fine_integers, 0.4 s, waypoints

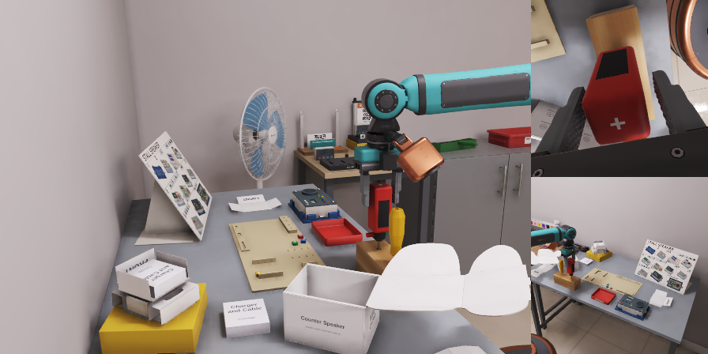R 504 -163 192, 0 0 -100, -100 7 0, 60. Camera 998 720 515, -24 -94 -26, -96 26 -4
50426,-16304,19227,21366,-23027,0,5981

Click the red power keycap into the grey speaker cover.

51016,-18112,28573,21353,-23017,17,5981
